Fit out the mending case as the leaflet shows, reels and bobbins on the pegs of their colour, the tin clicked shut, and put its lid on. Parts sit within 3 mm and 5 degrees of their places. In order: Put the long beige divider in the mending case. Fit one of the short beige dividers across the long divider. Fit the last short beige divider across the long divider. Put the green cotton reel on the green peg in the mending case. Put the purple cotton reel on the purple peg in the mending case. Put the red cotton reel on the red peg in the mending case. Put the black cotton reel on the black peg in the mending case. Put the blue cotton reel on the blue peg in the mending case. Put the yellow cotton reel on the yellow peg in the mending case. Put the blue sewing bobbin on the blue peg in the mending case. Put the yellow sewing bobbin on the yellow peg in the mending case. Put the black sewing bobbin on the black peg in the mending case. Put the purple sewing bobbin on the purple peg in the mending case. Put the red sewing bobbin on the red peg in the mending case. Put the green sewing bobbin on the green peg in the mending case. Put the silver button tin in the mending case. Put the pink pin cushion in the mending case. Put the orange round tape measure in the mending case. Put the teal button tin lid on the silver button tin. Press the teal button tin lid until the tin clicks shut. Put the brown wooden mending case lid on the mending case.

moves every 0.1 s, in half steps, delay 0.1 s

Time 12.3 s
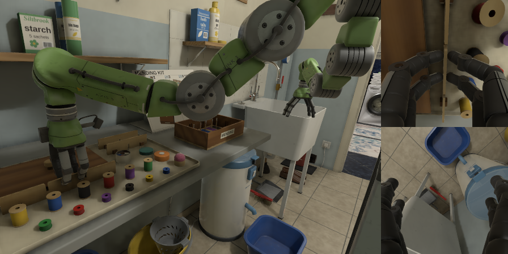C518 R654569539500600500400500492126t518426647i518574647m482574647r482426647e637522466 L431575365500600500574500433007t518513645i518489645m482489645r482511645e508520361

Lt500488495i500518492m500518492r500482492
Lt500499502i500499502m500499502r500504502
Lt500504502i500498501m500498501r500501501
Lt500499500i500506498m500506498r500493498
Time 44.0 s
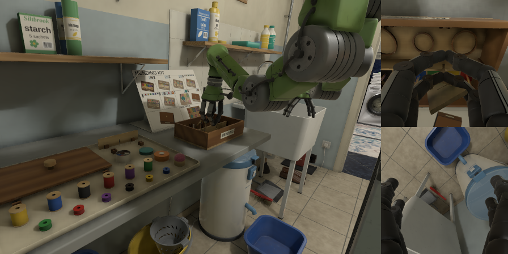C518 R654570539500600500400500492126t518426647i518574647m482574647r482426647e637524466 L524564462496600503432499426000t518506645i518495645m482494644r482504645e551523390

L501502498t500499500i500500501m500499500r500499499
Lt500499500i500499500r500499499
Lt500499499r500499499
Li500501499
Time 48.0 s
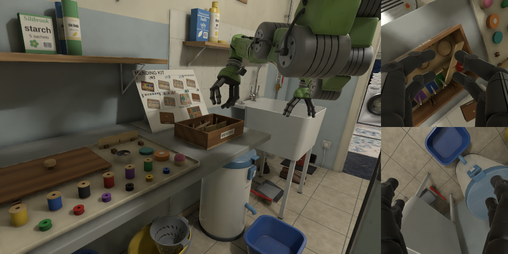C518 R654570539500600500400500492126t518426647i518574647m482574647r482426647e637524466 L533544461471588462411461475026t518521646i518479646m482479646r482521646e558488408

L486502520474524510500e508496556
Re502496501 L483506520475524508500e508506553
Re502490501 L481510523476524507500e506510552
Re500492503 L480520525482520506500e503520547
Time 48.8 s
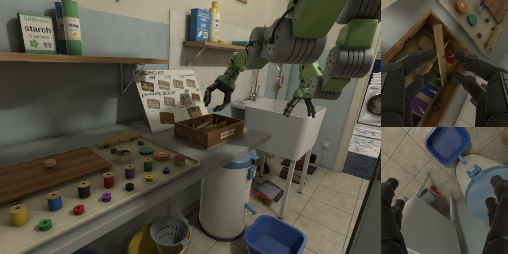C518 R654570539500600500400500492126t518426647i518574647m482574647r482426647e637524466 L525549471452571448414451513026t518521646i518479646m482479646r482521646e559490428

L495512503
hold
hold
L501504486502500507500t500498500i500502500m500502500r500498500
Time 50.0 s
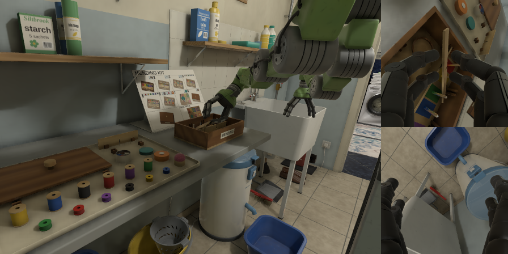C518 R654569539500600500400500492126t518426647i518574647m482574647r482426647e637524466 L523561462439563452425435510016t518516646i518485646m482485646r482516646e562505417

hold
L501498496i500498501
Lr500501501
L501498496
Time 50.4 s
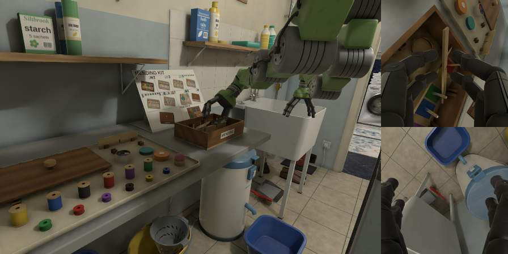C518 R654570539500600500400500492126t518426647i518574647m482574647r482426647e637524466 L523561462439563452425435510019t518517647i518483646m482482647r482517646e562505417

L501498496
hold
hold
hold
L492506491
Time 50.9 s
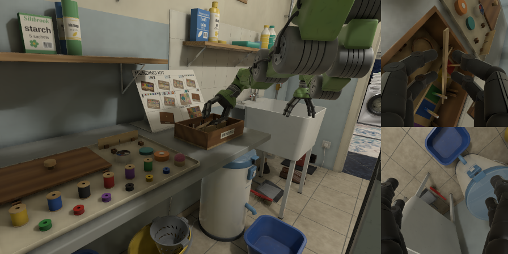C518 R654570539500600500400500492126t518426647i518574647m482574647r482426647e637524466 L523561462439563452425435510019t518517647i518482647m482482647r482518647e562505416

L486514486
L483516483
L484514484
L487512487500500500500
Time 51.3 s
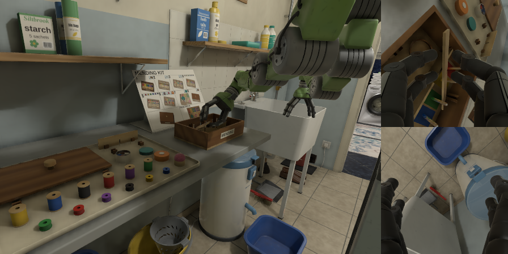C518 R654570539500600500400500492126t518426647i518574647m482574647r482426647e637524466 L520563460439563452425435510019t518517647i518482647m482482647r482518647e561508415

L490512487
L492506491
hold
hold
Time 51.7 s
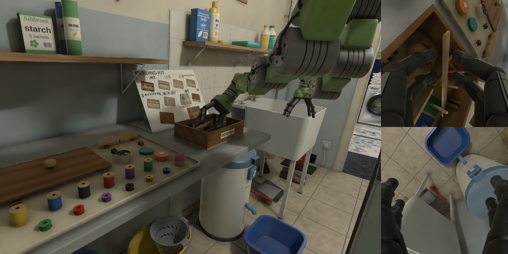C518 R654570539500600500400500492126t518426647i518574647m482574647r482426647e637524466 L518565459439563452425435510019t518517647i518482647m482482647r482518647e560510413

hold
Lt500495500i500505500m500505500r500494500
hold
Lt500495500i500505500m500505500r500494500
Lt500495500i500505500m500506500r500494500
Lt500495500i500505500m500505500r500494500
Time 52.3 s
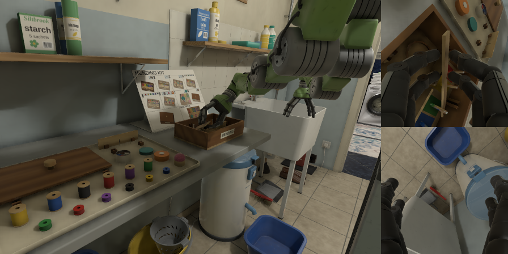C518 R654570539500600500400500492126t518426647i518574647m482574647r482426647e637524466 L518565459439563452425435510010t518513647i518486647m482486647r482513647e560510413

Lt500495500i500505500m500506500r500494500
Lt500495500i500506500m500506500r500494500
Lt500499499i500502499m500502499r500497499
Lt500494497i500509496m500509495r500490495
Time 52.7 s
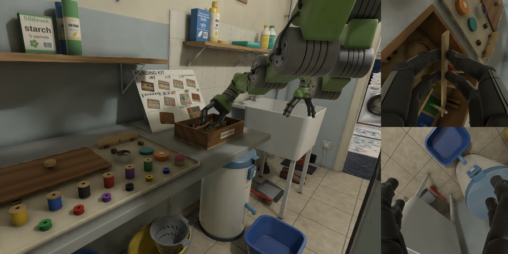C518 R654570539500600500400500492126t518426647i518574647m482574647r482426647e637524466 L518565459439563452425435510001t518508647i518491648m482491648r482508648e560510413

Lt500489494i500516491m500516491r500483490
Lt500486493i500520489m500520489r500479488
Li500519490
L501494496r500480490
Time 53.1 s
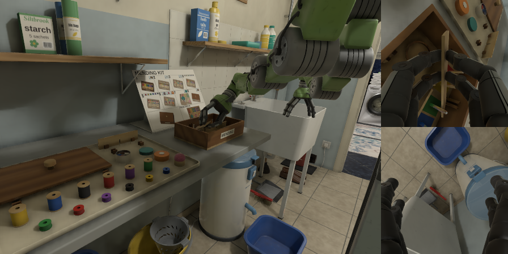C518 R654570539500600500400500492126t518426647i518574647m482574647r482426647e637524466 L518565459439563452425435510000t518507646i518492646m482492646r482507646e560510413

L502486494
L501480493
L498478493
L498472493
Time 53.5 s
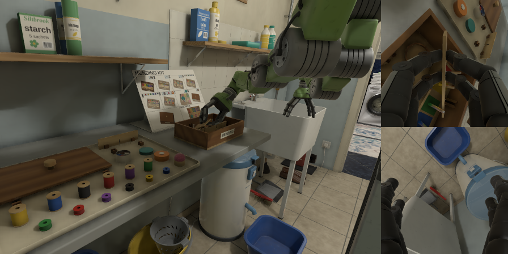C518 R654570539500600500400500492126t518426647i518574647m482574647r482426647e637524466 L519563458439563452425435510000t518507646i518492646m482493646r482507647e560509412

L499460494
L501454496500498500500
L504454498504494498500
L504464498509490495500
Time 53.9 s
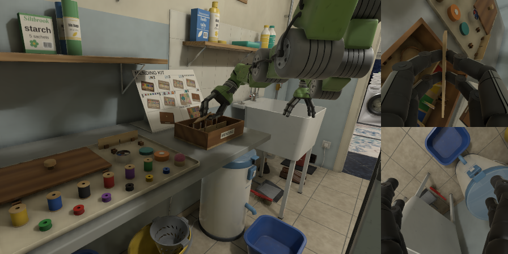C518 R654570539500600500400500492126t518426647i518574647m482574647r482426647e637524466 L519555458440563452424435509000t518507646i518492646m482493646r482507647e560505411

L506476499517484488500
L506486499521480487500e485480496
L506492499526478485500e485484493
L504496498526476485500e485490487
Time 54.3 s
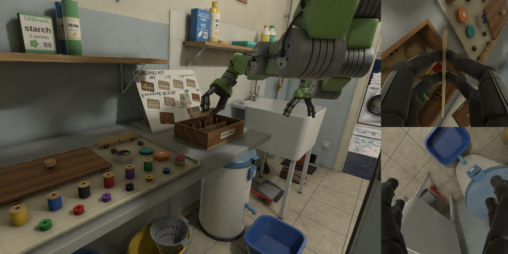C518 R654570539500600500400500492126t518426647i518574647m482574647r482426647e637523466 L520551458450574454420441492000t518507646i518492646m482493646r482507647e558501410

Re500506503 L504498498526476485500
L506498499527476486500e486500483
L506500499526478485500
L506498499526478485500e487502479
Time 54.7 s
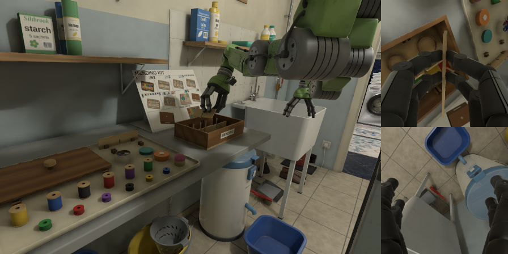C518 R654570539500600500400500492126t518426647i518574647m482574647r482426647e637524466 L521551459466586462418453468000t518507646i518492646m482493646r482507647e555500406

L505502497526478485500e488510474
L505500497527478486500e489510473
L505502497526478485500
L504502498527478483500e490518471
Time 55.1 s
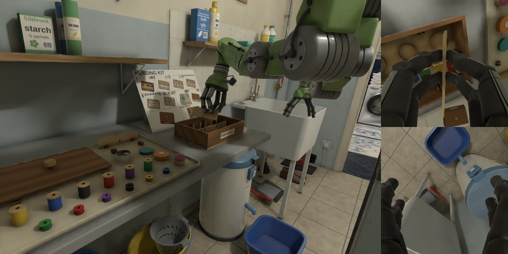C518 R654570539500600500400500492126t518426647i518574647m482574647r482426647e637523466 L523552459480595475420470448000t518507646i518492646m482493646r482507647e553502401

L504504498526476485500
L504506498526478485500
L507508498526478485500i500518491m500518491r500480489
L505512497521482487500
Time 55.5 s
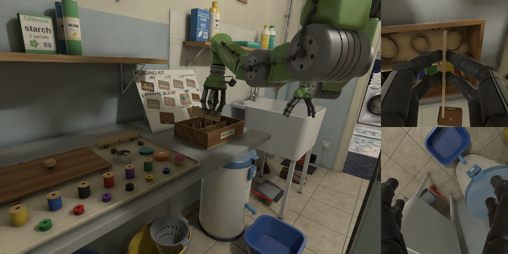C518 R654570539500600500400500492126t518426647i518574647m482574647r482426647e637523466 L524553460494599491428489432000t518507646i518492646m482493646r482507647e552507395

L504518495515488491500
L503516497508494496500
L501508498
L500502497501498498500
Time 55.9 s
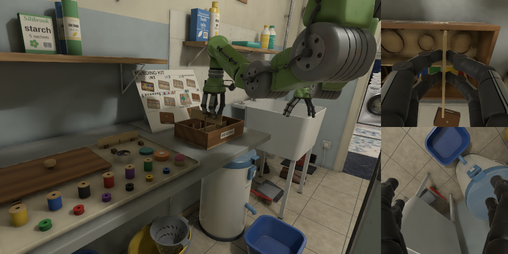C518 R654570539500600500400500492126t518426647i518574647m482574647r482426647e637523466 L525556460499600500433500426000t518507646i518492646m482493646r482507646e551513390

L500500497
hold
L500500497
L498502496503502500500
L497504497505502497500
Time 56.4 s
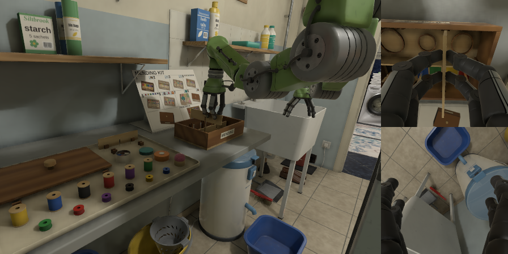C518 R654570539500600500400500492126t518426647i518574647m482574647r482426647e637523466 L525557460500600500433500425000t518507646i518492646m482493646r482507646e551514390

L497506497505502497500
hold
L500500497501500498500
L500502497
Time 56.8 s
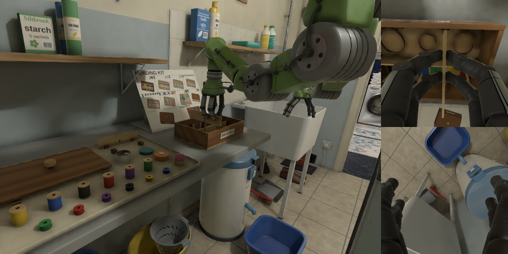C518 R654570539500600500400500492126t518426647i518574647m482574647r482426647e637523466 L525558461502600503433503426000t518507646i518492646m482493646r482507646e551515389

L500506497
L500508497
L501508498
L501510498
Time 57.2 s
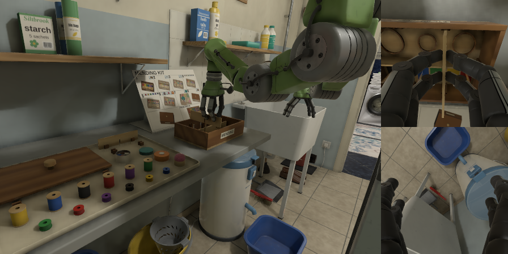C518 R654570539500600500400500492126t518426647i518574647m482574647r482426647e637523466 L525559461502600503433504426000t518507646i518492646m482493646r482507646e551516389

L500514497
L500518497
L500520497
L501522496
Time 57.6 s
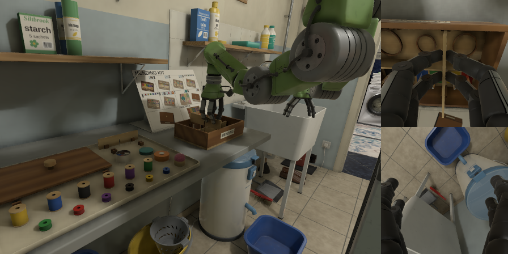C518 R654570539500600500400500492126t518426647i518574647m482574647r482426647e637523466 L525562461502600503433504426000t518507646i518492646m482493646r482507646e551517389

L500522497
L500526497
L500536497
L500540497
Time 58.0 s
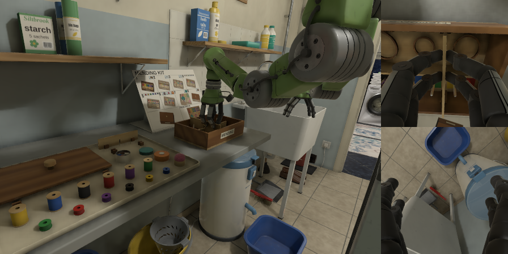C518 R654570539500600500400500492126t518426647i518574647m482574647r482426647e637523466 L525567461502600503433504426000t518507646i518492646m482493646r482507646e551520388

L500534497
L500520497
hold
hold
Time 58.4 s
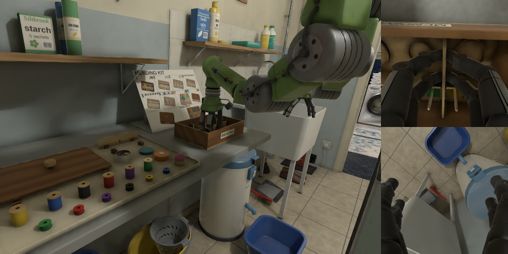C518 R654570539500600500400500492126t518426647i518574647m482574647r482426647e637523466 L525574461502600503433504426000t518507646i518492646m482493646r482507646e551522387

Lt500490495i500514493m500513494r500484492
Lt500497498i500505498m500505498r500495498
Lt500501500i500499500m500499500r500501500
Lt500501500i500499500m500499500r500501500
Lt500502500i500498500m500498500r500501500
Lt500502500i500498500m500498500r500502500
Lt500506500i500494500m500495500r500507500
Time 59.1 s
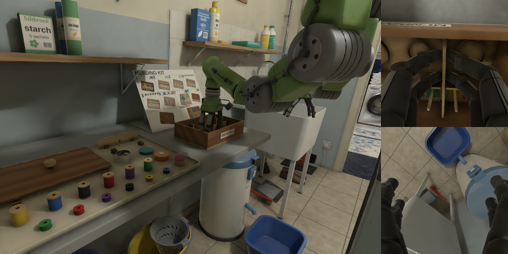C518 R654570539500600500400500492126t518426647i518574647m482574647r482426647e637523466 L525574461502600503433504426003t518509646i518490646m482490646r482509647e551522387

Lt500507500i500493500m500494500r500508500
Li500495500r500506500
Lm500497500
L501496498
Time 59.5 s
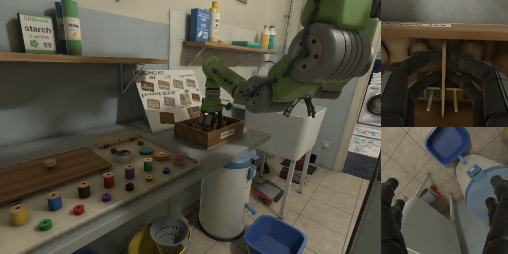C518 R654570539500600500400500492126t518426647i518574647m482574647r482426647e637523466 L525574461502600503433504426016t518516646i518484646m482485646r482516647e551522387

L501480498
L500456497
L492428494500496500500
L482414493500490500500
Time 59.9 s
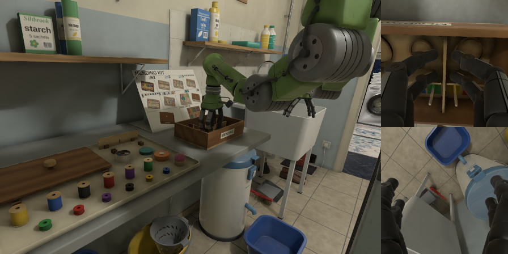C518 R654570539500600500400500492126t518426647i518574647m482574647r482426647e637523466 L525570461502600504433504426017t518517646i518483646m482484646r482517647e551521388

L464434491503478500500
L446466487503468500500
L435490485501462498500
L432496485500460500500
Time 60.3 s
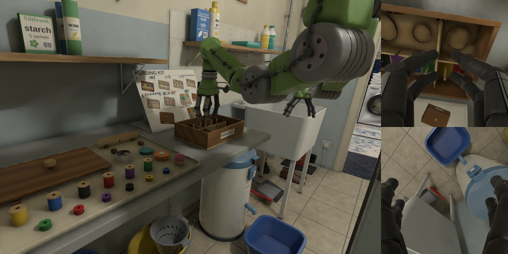C518 R654570539500600500400500492126t518426647i518574647m482574647r482426647e637523466 L518557459501600505444505417017t518517646i518483646m482484646r482517647e549517389

L435500485502460501500
L436498483502460501500
L436498483503460500500
L436498483503462500500
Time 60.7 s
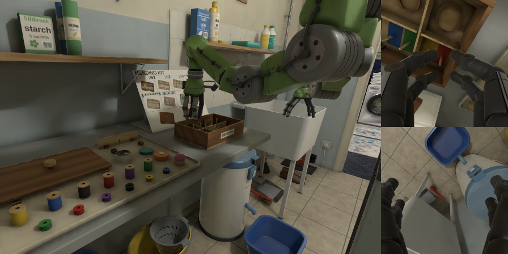C518 R654570539500600500400500492126t518426647i518574647m482574647r482426647e637523466 L504557457500600506469506405017t518517646i518483646m482484646r482517647e543517390

L435500485503462503500
L435498485503462503500
L436498483502462501500
L437498485503460500500
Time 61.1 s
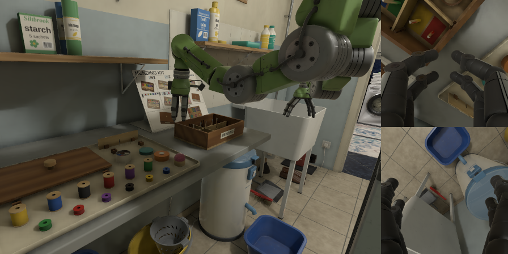C518 R654570539500600500400500492126t518426647i518574647m482574647r482426647e637523466 L491557454498600508497508400017t518517646i518483646m482484646r482517647e538517391

L437500485503460500500
L435500485503462503500
L435498485503462503500
L437498485503462500500
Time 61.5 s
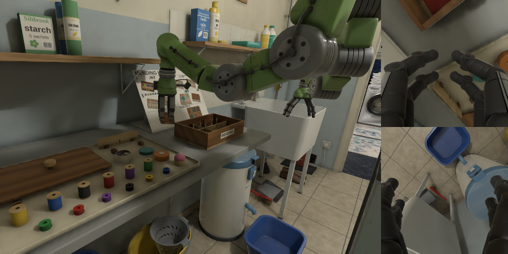C518 R654570539500600500400500492126t518426647i518574647m482574647r482426647e637523466 L477557451496600508525509404017t518517646i518483646m482484646r482517647e531516392

L437498485503460500500
L435498485503460503500
L435500485503462503500
L433504484502462501500
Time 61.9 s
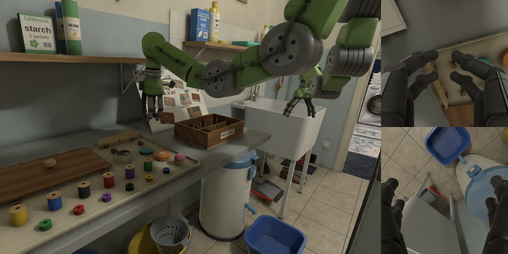C518 R654570539500600500400500492126t518426647i518574647m482574647r482426647e637523466 L464557449493599508551511414017t518517646i518483646m482484646r482517647e524514393

L427520481503464500500
L422534482504468501500
L436540483503478503500
L458534488
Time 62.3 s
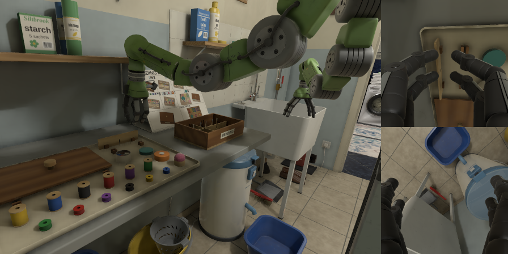C518 R654570539500600500400500492126t518426647i518574647m482574647r482426647e637523466 L449561446492599508571511430017t518517646i518483646m482484646r482517647e515510395

L482522493502498501500
hold
hold
hold
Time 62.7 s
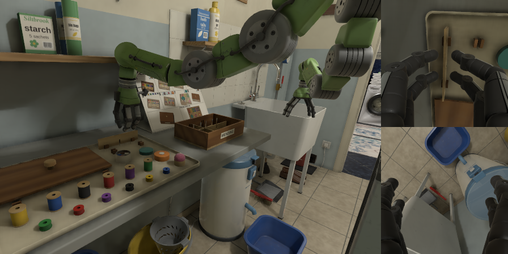C518 R654570539500600500400500492126t518426647i518574647m482574647r482426647e637523466 L443566444491599508574512434017t518517646i518483646m482484646r482517647e511509395

hold
hold
L498500499
hold
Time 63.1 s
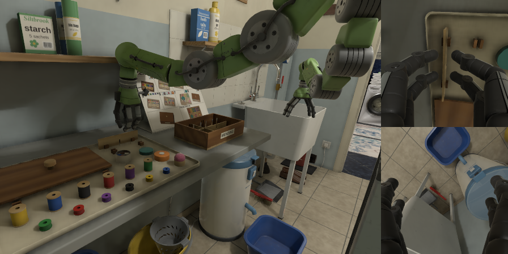C518 R654570539500600500400500492126t518426647i518574647m482574647r482426647e637523466 L443566444491599508574512434017t518517646i518483646m482484646r482517647e512509395

hold
L501500498
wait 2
L501516498
L501532498
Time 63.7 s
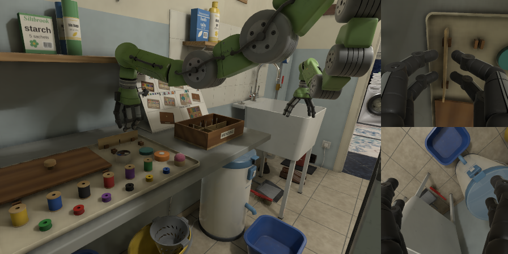C518 R654570539500600500400500492126t518426647i518574647m482574647r482426647e637523466 L443567445491599508574512434017t518517646i518483646m482484646r482517647e511509395

L500542500
L497536500
L498522499
hold
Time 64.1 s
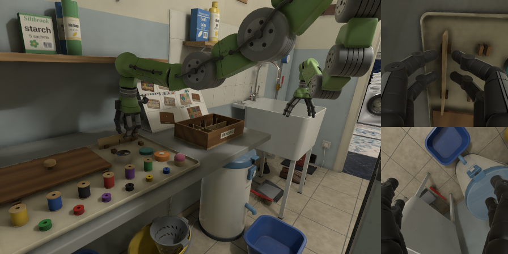C518 R654570539500600500400500492126t518426647i518574647m482574647r482426647e637523466 L443575445491599508574512434017t518517646i518483646m482484646r482517647e511510395

hold
L503500497
Lt500498500i500502500m500502500r500497499
Lt500496500i500504500m500504500r500494499
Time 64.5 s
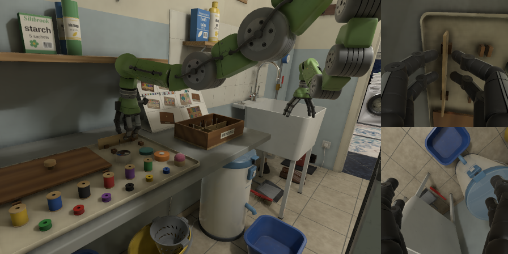C518 R654570539500600500400500492126t518426647i518574647m482574647r482426647e637523466 L442575445491599508574512434017t518517646i518483646m482484646r482517647e511510395

Li500504500m500504500r500495500
Lt500496500i500504500m500504500r500496500
Lt500496500i500504500m500504500r500496500
Lt500496500i500504500m500504500r500495500
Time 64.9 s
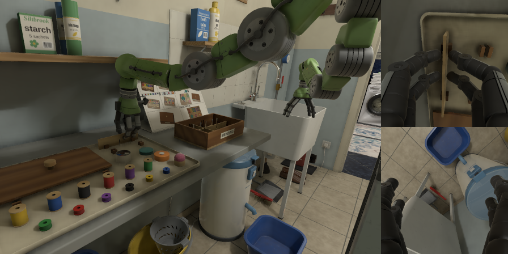C518 R654570539500600500400500492126t518426647i518574647m482574647r482426647e637523466 L442575445491599508574512434008t518512646i518488646m482488646r482511646e511510395

Lt500496500i500504500m500504500
Lt500496500i500505500m500505500r500495500
Lt501500500i500501500m500501500r500499500
Lt500496497i500508496m500508496r500492496
Lt500491495i500515492m500515492r500485492
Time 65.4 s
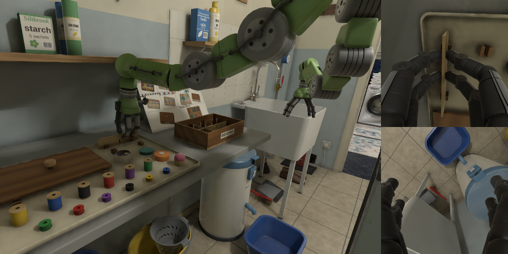C518 R654570539500600500400500492126t518426647i518574647m482574647r482426647e637523466 L442575445491599508574512434002t518509647i518491647m482491647r482508647e511510395

Lt500487494i500519490m500519490r500480489
L500496497
L500480497i500517491
L500460497
